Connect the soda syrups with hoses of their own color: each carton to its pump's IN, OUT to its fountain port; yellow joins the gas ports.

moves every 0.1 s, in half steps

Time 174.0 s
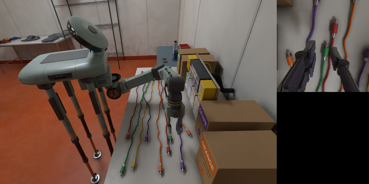C534 R534644369499598479400499499028e527610471

R523510387498522498500e493512386
R521512389498522498500e485516387
R520516395498520498500e477514392
R516518416498514498500
R515516440498508498500
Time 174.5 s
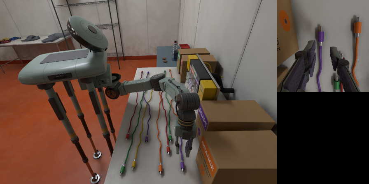C534 R537648343496598479401499516028e523614442

R510510469498504498500
R507504491
hold
R504500502
R502504502
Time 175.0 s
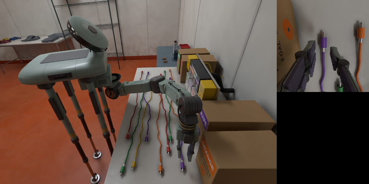C534 R538649341496598479401500517028e522615438

R502520502
R500538504500502500500
R500556504500504500500
R498562504500504498500e514524517
R498554502
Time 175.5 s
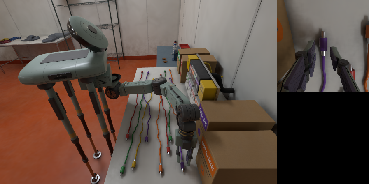C534 R538660342496598479402500519028e524620441

R500536502
R500518500
R500508500
hold
hold
R500502500
R500504500
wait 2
R500502498
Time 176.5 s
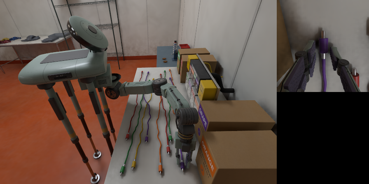C534 R538664342497598478402501519028e525622442

R500500496500500502472
hold
hold
R498500500
hold
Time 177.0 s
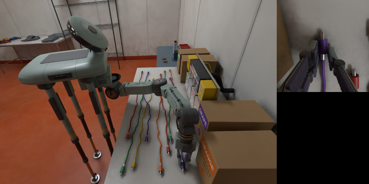C534 R538664341496598479402500519017e525623441

hold
hold
hold
hold
hold
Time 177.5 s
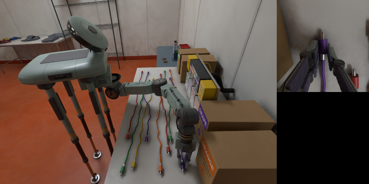C534 R538664341496598479402500519016e525623442

R500496500
R498476502500494500500
R496454504500488500500
R497440510500476498500e493460507
R498436516500468500500e492454515
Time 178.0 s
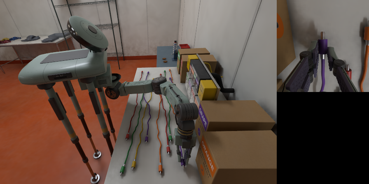C534 R538656342498598478401500511016e524618442

R501436524500462500500
R504434532500460500500
R509436539500460500500
R509438543500460500500
R513438545502460502500
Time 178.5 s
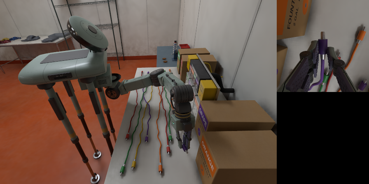C534 R539640351506597478403501476016e523608449

R513436547502462502500
R512434551500462500500e495474527
R511436557500460500500
R512442565500460500500
R515450575502460500500
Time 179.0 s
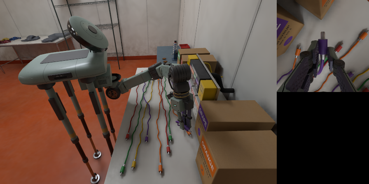C534 R542624365513597481417500444016e521600458

R516464587502460500500
R517478595500460502500e495478579
R520490606500460502500e494482591
R521500610502462502500e493490593
R523510610502464502500e492500591
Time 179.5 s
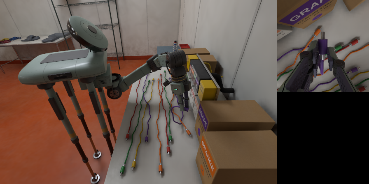C534 R547618390519597486442500419016e520595479

R523520610502464502500e489506594
R523530612500466502500e487512594
R521538608502470502500e484518592
R520544604502474500500e482522589
R520546602502476500500e480528587
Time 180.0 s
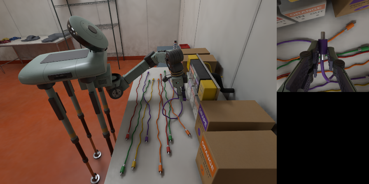C534 R552626417521597492467500406016e516599503

R520550604500478500500e476530585
R522548602500480502500e471530580
R520550602502482502500e469532578
R520548600502486502500e468536572
R519548598500488500500e462534571
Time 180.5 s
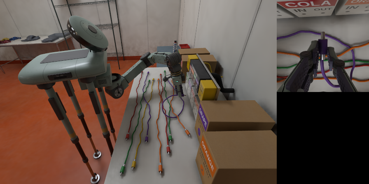C534 R557639444522598496483500401016e509608525

R521548598500490500500e453526568
R529546593e458526557
R536546584502496500500e469530544
R543538555e490526521
R543526527e506516501
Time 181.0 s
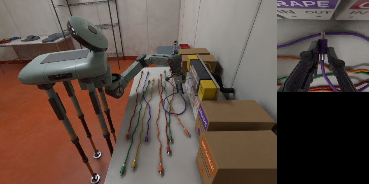C534 R565651466522598497489500401016e500615538

R529510505e509504493
hold
hold
hold
R500500500
